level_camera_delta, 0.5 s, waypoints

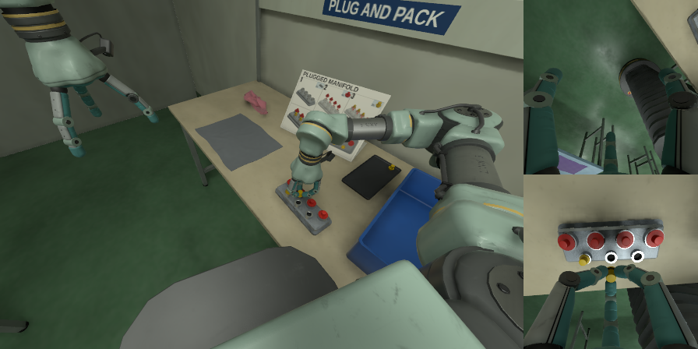R 129 491 362, 0 100 0, 2 0 -100, 12, tips 0 -13 147, 12 8 146, -13 8 146. L -315 217 333, 0 100 0, 94 0 34, 142, tips 0 82 147, 71 -41 147, -71 -41 147. Base. Head -20 48. Camera 602, 0 75 67, 100 0 0

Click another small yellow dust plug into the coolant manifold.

R503542502499500500497t500501500i499499499m501500499 L500500500500500500500 B500500500
